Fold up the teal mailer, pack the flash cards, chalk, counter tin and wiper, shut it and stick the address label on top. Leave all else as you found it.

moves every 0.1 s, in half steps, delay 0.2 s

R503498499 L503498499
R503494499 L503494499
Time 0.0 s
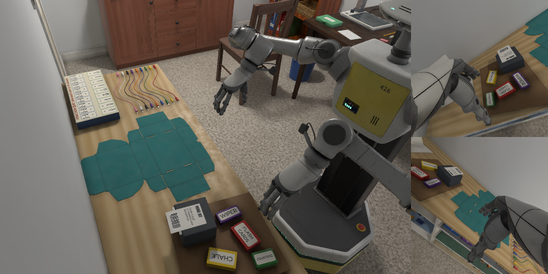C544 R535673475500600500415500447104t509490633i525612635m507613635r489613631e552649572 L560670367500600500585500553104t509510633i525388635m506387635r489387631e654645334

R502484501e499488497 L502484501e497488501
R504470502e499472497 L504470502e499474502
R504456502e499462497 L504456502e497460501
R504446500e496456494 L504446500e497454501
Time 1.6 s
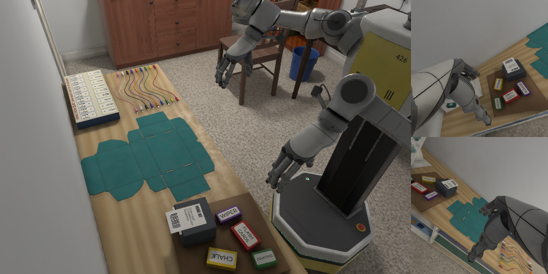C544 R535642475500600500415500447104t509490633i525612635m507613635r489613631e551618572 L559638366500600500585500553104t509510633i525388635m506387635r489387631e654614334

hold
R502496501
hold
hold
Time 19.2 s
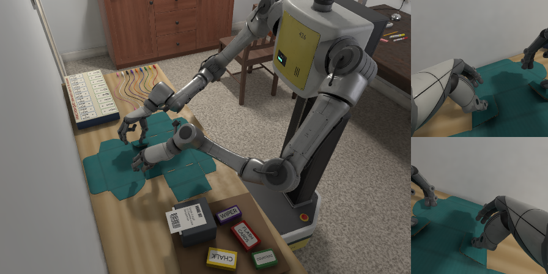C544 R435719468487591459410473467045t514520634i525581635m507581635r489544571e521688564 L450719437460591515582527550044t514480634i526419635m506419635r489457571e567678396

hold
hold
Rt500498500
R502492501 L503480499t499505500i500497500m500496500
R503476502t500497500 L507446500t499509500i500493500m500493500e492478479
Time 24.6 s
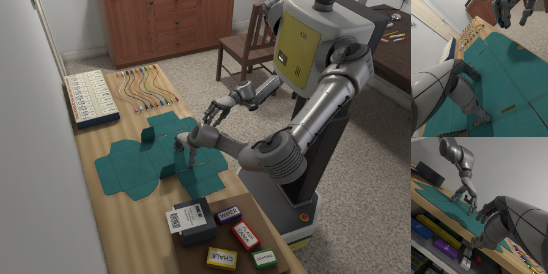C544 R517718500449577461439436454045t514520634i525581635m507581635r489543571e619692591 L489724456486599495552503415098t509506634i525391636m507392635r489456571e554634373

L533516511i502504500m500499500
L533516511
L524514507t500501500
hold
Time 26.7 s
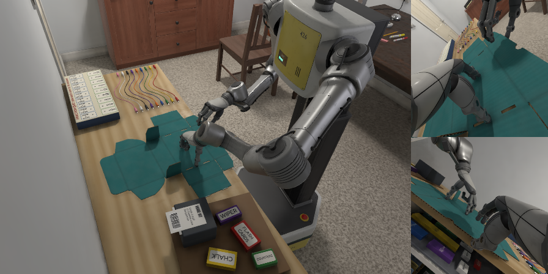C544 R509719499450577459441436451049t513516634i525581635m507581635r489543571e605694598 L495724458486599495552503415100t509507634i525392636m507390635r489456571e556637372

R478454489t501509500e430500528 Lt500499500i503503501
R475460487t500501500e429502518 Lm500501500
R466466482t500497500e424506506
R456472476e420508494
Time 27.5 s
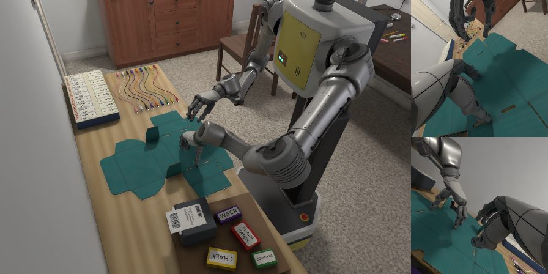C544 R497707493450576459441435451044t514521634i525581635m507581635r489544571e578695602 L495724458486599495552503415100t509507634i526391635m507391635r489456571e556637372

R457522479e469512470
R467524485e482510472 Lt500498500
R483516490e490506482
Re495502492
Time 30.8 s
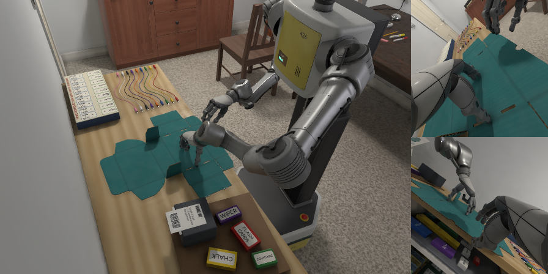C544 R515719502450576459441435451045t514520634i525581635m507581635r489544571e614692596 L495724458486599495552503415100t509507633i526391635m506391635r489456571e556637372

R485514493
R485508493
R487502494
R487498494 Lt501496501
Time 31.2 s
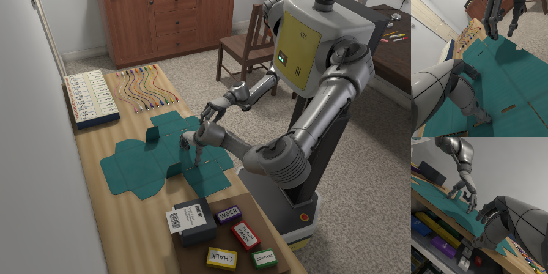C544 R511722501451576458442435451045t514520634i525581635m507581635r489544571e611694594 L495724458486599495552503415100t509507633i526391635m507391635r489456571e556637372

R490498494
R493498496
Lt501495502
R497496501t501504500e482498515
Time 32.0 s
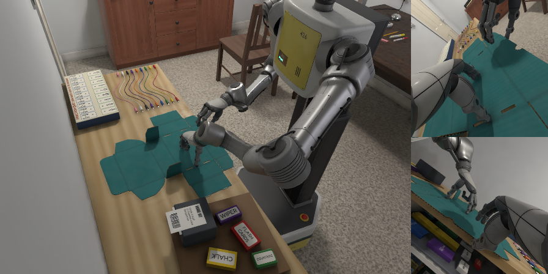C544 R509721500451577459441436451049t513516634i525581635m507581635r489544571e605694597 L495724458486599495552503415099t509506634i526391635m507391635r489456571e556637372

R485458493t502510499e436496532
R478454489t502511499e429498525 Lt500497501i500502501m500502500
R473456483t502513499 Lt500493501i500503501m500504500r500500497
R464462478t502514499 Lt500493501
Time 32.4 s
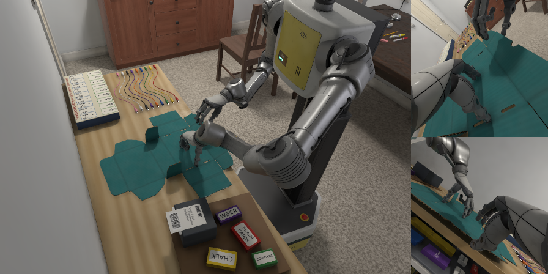C544 R507714499451577459441436451051t513514634i525581635m507581635r489544571e592693604 L495724458486599495552503415099t509506634i526392636m506391636r489456571e556637372

R454470475t502514499 Lt500494501r500500497
R446482470t502512499 Lt500493501r500500497
R442492468t502510499 Lt500493501
R442506468 Lt500493501r500499497
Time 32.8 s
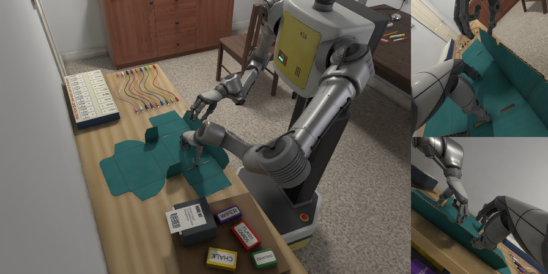C544 R499707494451577459441436451043t514522634i525581635m507581635r489544571e576695603 L495724458486599495552503415098t509506634i525391636m506392635r489456568e556637372

R446516470t501505499e449510469 Lt500493501
R454522475t501503499e464510471 Lt500494501r500499498
R465524481t500502499 Lt500495501i501502500m501502500r500499498
R480516490t500500499 Lt500496501m501501500r500499499
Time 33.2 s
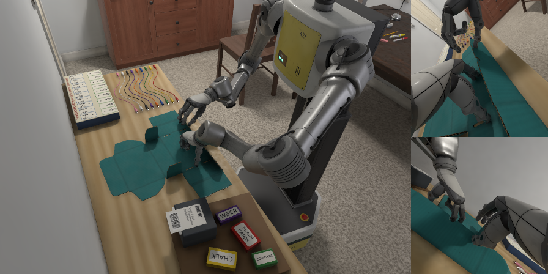C544 R488708489451577459441436451040t514525634i525581635m507581635r489544571e567696599 L495724458486599495552503415098t509506634i525391636m506392635r489456565e556637372

Rt500499500 Lt500497501i502501500r500500501
R493508496t499498501 Lt500498501m501499501r500501502
Rt499496502 Lt500499500r500501503
Rt499496502 Li502501500m501499500r500501503
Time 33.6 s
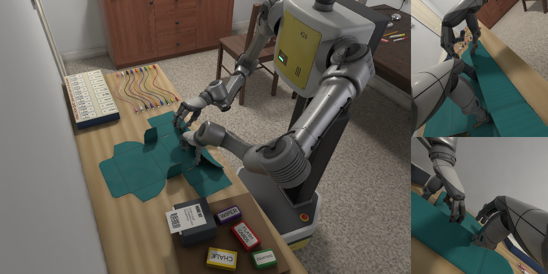C544 R484711486451577459441436451039t515526632i525581635m507581635r489544571e564697596 L495724458486599494552503415099t509506634i523391635m506393635r489455564e556637372

R500504500t499495502
R524488514t499494501 Lr500500502
R549468527t499492501 L504514500t500500501i502501501
R562446533499498502500t499493501 Lr500500502
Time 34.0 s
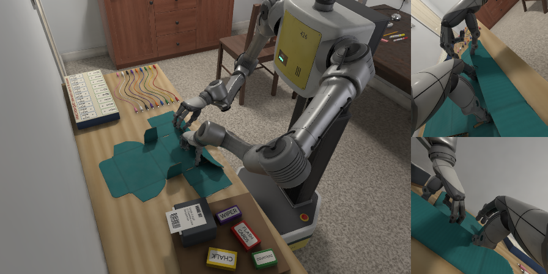C544 R484711486451577459441436450039t515526633i525581635m507581635r489544571e564697596 L495724458486599495552503415099t509507633i524391635m506393635r489456567e556637372

R559438533500494500500
R539454535500482500500 Lt500499500
R519476537500470500500t500502499e464434586 Lt500495501i501503501m500502501r500500498
R510490537498462499500t501503499e455424585 Lt500495501r500500497
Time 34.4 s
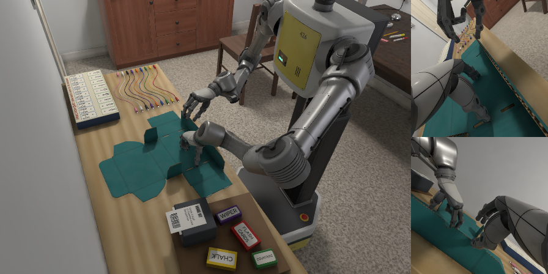C544 R495701493452577458442436449048t513517635i525581635m507581635r489544571e569693605 L495724458486599495552503415098t509506634i524391636m506392635r489456569e556637372

R504496535498460499500e457424575 Lt500495501r500500497
R503498534500460500500e458426561 Lt500494501r500500497
R504498533500462500500e460430551 Lt500493501r500499497
R504496533500462500500 Lt500493501
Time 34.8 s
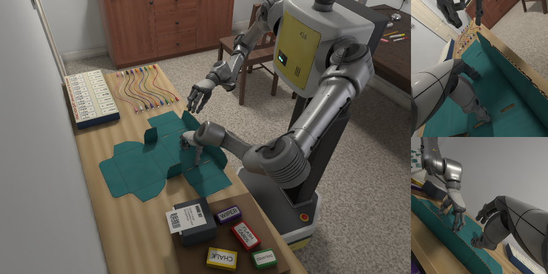C544 R499698501466577446459436435045t514520634i525581635m507581635r489544571e559675625 L495724458486599495552503415098t509507634i524392636m506393635r489456566e556637372

R504498533498460499500 Lt500493502r500499498
R502498532498460499500 Lt500493502r500499498
R503498530500460500500 Lt500493501
R503498530500460500500 Lt500493501
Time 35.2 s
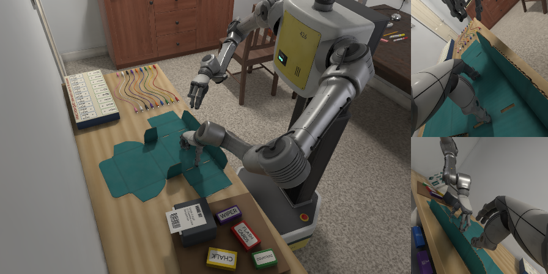C544 R500698507482576438479435427045t514520634i525581635m507581635r489544571e551661632 L495724458486599495552503415098t509507634i524392636m506393635r489455563e556637372

R501498529501464498500 Lt500493501r500500501
R502498520501478498500e472478500 Lt500493502
Lt500492502
R503500499 Lt500492501
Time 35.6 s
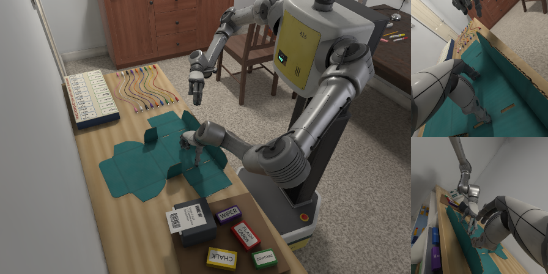C544 R500697513497576435497435424045t514520634i525581635m507581635r489544571e543653634 L495724458486599495552503415099t509507634i524392636m506393635r489454562e556637372

R501498498500498500500 Lt500493501
Lt500493501
Lt500492502
Lt500492502
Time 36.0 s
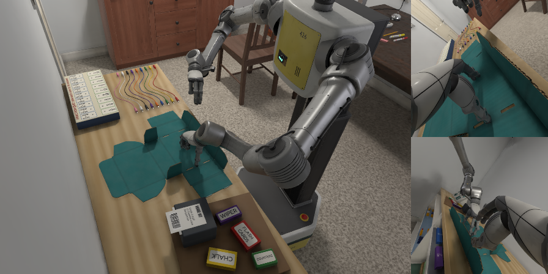C544 R501697514500576435500435424045t514520634i525581635m507581635r489544571e542653634 L495724458486599495552503415099t509507634i524392636m506393635r489454563e556637372

Lt500492501
R502500497 Lt500493501r500500499
Lt500493501
Lt500492502
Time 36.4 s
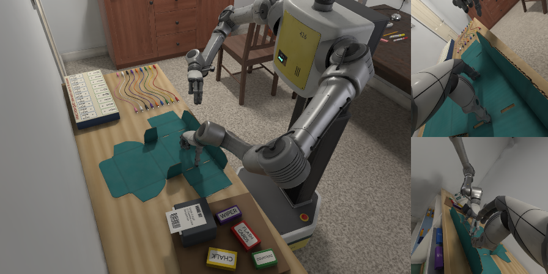C544 R501697514500576435500435424045t514520634i525581635m507581635r489544571e542653634 L495724458486599495552503415098t509507634i524392636m506393635r489454563e556637372

Lt500493502
Lt500493501
Lt500493501
R497520498 Lt500493501
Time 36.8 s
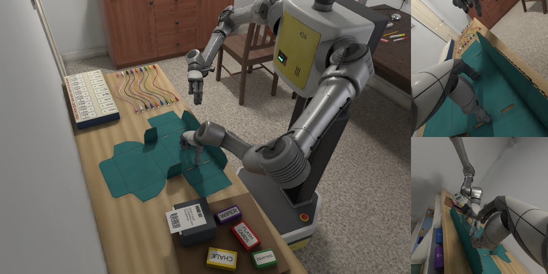C544 R501697513500576435500435424045t514520634i525581635m507581635r489544571e542653634 L495724458486599495552503415098t509507634i524392636m506393635r489454562e556637372

R488554497500496500500 Lt500492502
R477570495500492500500 Lt500493502
R466560498500490500500 Lt500494501
R456532495502486501500 Lt500493501
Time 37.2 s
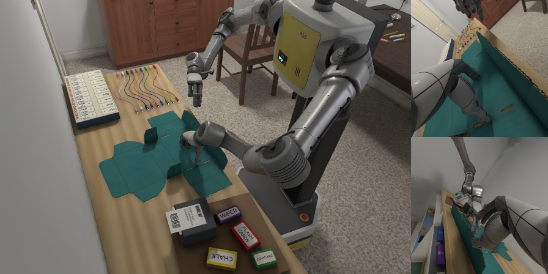C544 R499705513502576435502435424045t514520634i525581635m507581635r489544571e541659630 L495724458486599495552503415098t509507634i524392636m506393635r489454562e556637372

R448500490502478501500 Lt500493501
R446482477503474499500 Lt500492502
R454476460503472499500 Lt500492502
R467476447502470501500 Lt500493501
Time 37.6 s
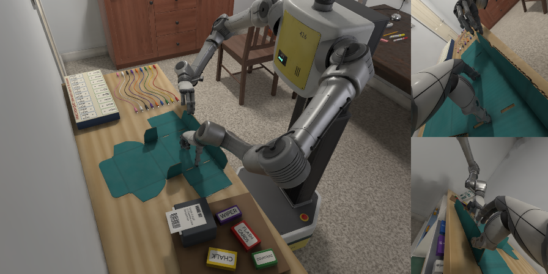C544 R491711512508576436510435425045t514520634i525581635m507581635r489544571e532660624 L495724458486599495552503415099t509507634i524392636m506393635r489454562e556637372

R483478439500470500500 Lt500493501
R502484436500476500500t500502500 Lt500492501
R518492439502484501500t500503500 Lt500492502
R533498445 Lt500493502
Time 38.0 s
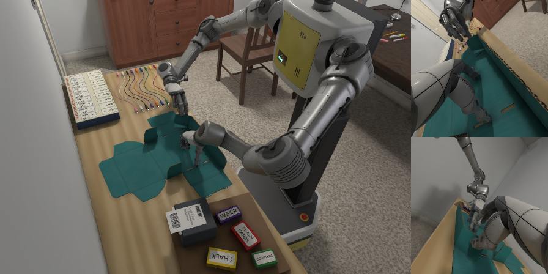C544 R484706500524576439528435429047t513518634i525581635m507581635r489544571e513659608 L495724458486599495552503415099t509507633i524392636m506393635r489454562e556637372

R544502454500498500500t501503500 Lt500494501m501501500
R555508468 Lt500494501r500500501
R560514482t500503500 Lt500493501
R542496493 Lt500493502r499500500
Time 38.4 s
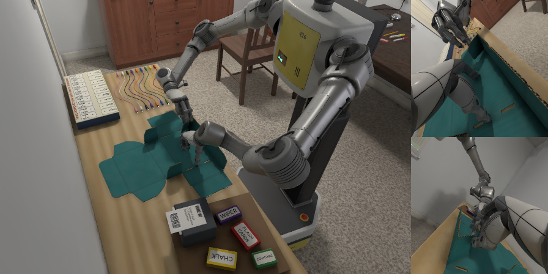C544 R492706489527577441532436430045t514520634i525581635m507581635r489544571e511661604 L495724458486599495552503415099t509507634i524392636m506393635r489454562e556637372

R505454499 Lt500494502r500500499
R470430510 Lt500494501
R451434527 Lt500493501
R438454533506498501500t500498500 Lt500493501r500500501
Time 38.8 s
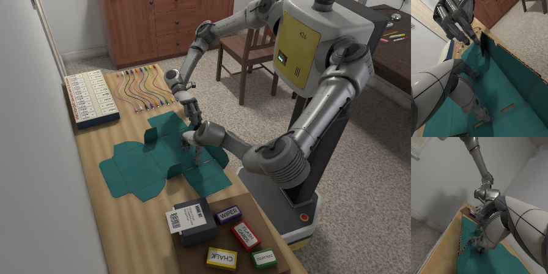C544 R497701488526577441532436430043t514522634i525581635m507581635r489544571e511658606 L495724458486599495552503415098t509506634i524392636m506393635r489454562e556637372

R426474525516496505500 Lt500493502
R428490508526494507500 Lt500493502
R439496489533492508500 Lt500493502
R449498476536492510500 Lt500493501
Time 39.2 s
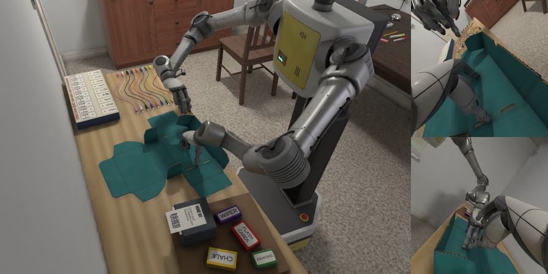C544 R483693494526581448534442426044t514521634i525581635m507581635r489544571e503647604 L495724458486599495552503415098t509506634i524392636m506393635r489454563e556637372

R452500471536492510500 Lt500494501r500501501
R454500472536492510500 Lt500494501
R454500472536494510500 Lt500493502i501503501m500502501r500501502
R455498470536494510500 Lt500492502i501504501m500503501r500500501
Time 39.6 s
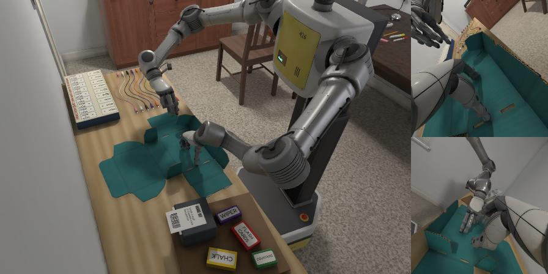C544 R473694490523592469541462417045t514520634i525581635m507581635r489544571e493638594 L495724458486599495552503415097t509505634i524392636m506393635r489455563e556637372

R453500469536492510500 Lt500490502
R453500469535492512500 Lt500488502i501505501m500504501r500500499
R455502470535492512500 Lt500487502r500499498
R464500478529494510500 Lt500486502i501506501m500505500r500499497
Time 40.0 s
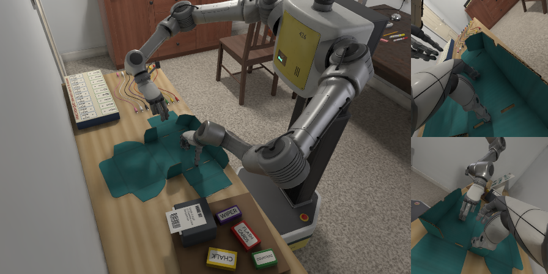C544 R462695485518598495548487413045t514520634i525581635m507581635r489544571e484628576 L495724458486599495552503415097t509506634i524392636m506393635r489455565e556637372

Lt500487502
Lt500489502i501505501m500504501r500499498
Lt500492501i501505501m500501501
R500500500500500500500 Lt500494501i501504501m500499501
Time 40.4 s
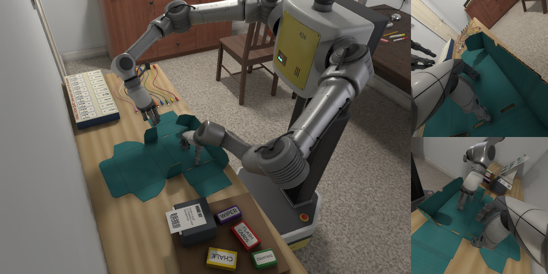C544 R454695481511598514551506414045t514520634i525581635m507581635r489544571e480623561 L495724458487599494552502415096t509505634i524391636m506395635r489454562e556637372

R501500498 Lt500496500i501503500r500501501
Lt500497500i501502500m501498500r500502503
R502508501t501504500i500497500m500497500 L505506499t500489501i501506501m501502500r500502504
R502522501t501505500i500496500m500496500 L504488500t501477502i501513502m500509500
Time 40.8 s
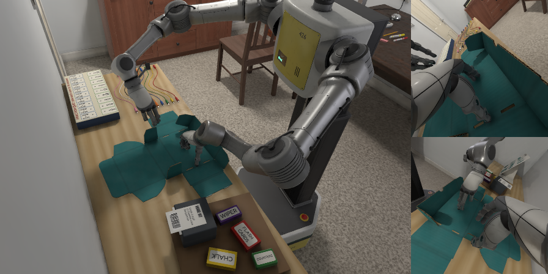C544 R454695482511598514551507415045t514520634i525581635m507581635r489544571e480623561 L495724458487599494552502415097t509506634i524391635m506395635r489454562e556637372

R502534501t501505500i500496500m500495500 L499478506501494498500t501472501i500516502m500512500r500499500
R502536501t501504500i500496500m500496500 L488476516500484500500t500477500i500513501m500511500r500499498
R504536500t501504500i500496500m500496500 L488490521500484500500t500482497i500512499m500511499r500499497
R504536500t500504499i500498500m500499500 L494510513t498512498i501500498m501500500r500501506
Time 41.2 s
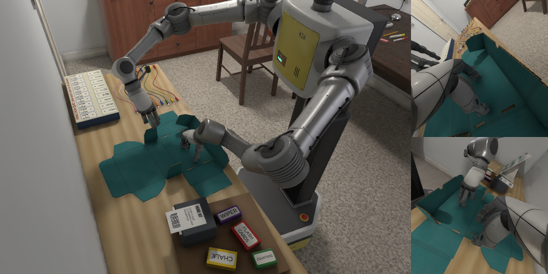C544 R454701482512598515551507414035t514525634i525577635m506577635r489544571e480627560 L494721459488599494555502417062t513483635i525405637m506405635r489455564e555637372

R502536501t501512497i500494499m500494498r500500497 L501522503t497517499m500497500r500501506
R503536499500498500500t500499500i500501500m501500500r500499500 L503526499r500501506
R503528499t500505499i500497499m500497499r500500499 L502520501i500498500r500501503
R502514501t499495502i500501501m500501502r500500502
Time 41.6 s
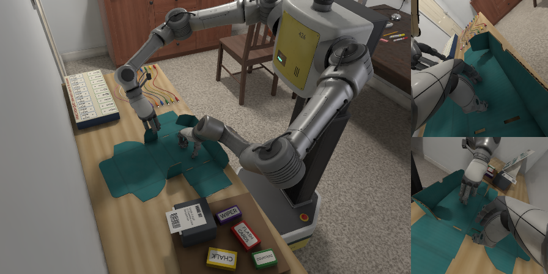C544 R454708482512598514551506414026t515531633i525573635m506573635r489544571e481630558 L493723461488599493559502420062t513486634i525408635m507408635r489456568e555640374

Rt500502500i500498500m500499500r500501500 L504518498500498500500t499503500i501496501
Rt499496501i500501501m500501501r500500501 Lt499503500i501495501r500500501
Ri500501500 Lt499504500i501494500
Li501493500
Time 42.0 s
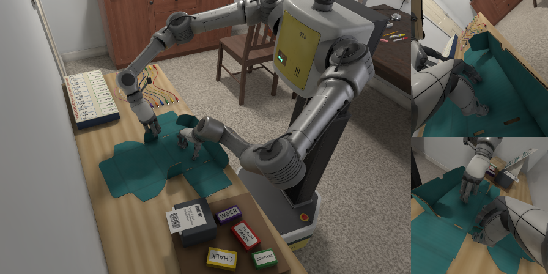C544 R454711482512598514552506415024t515532634i525571635m507572635r489544571e482633556 L493723461487599494559503420066t512490634i525410635m507407635r489457571e556641374

L504520498i501492500
Lt499505500
R499498502 Li501491500
Lt499506500i501490500
hold
